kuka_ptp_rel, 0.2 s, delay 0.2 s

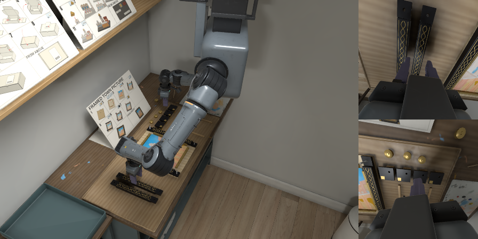R joints -18 -4 15 107 -16 -88 0, 312 -306 103, 0 0 -100, 0 -100 0, 0. L joints 35 45 -75 88 -59 -35 102, 362 256 66, 0 0 -100, -29 -96 0, 42. Torso joints 644. Base. Camera 29 1192 1370, 9 -73 -68, -99 -15 2

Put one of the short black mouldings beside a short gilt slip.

L: PTP_REL {A1 -0.77, A2 -0.83, A3 -0.49, A4 -1.96, A5 2.00, A6 0.25, A7 -1.67}
L: GRIP(46.3)
